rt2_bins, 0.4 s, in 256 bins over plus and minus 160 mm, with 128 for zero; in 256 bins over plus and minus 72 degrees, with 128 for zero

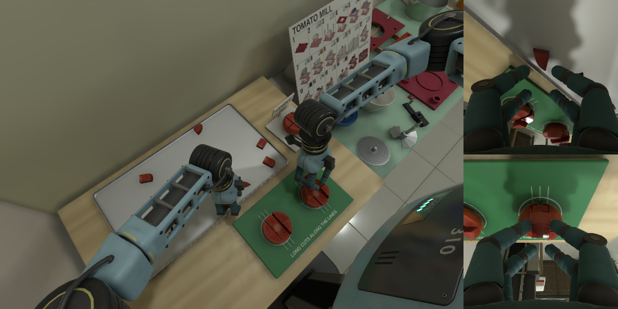R 254 -117 937, -40 0 -92, 0 -100 0, 20, tips 19 -18 131, 19 18 131, -19 13 130, -19 -13 130. L 363 91 905, -21 -10 -97, 70 -71 -8, 26, tips 18 21 131, 19 -21 131, -19 -20 131, -19 21 131. Base. Camera 247 207 1554, 31 -29 -90, -64 -76 2

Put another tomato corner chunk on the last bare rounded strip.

0 128 128 114 128 128 128 243 128 128 128 128 128 128 128 128 128 128 128 128 127 128 111 127 128 128 200 128 127 128 128 128 128 128 128 128 128 128 128 128 128 128
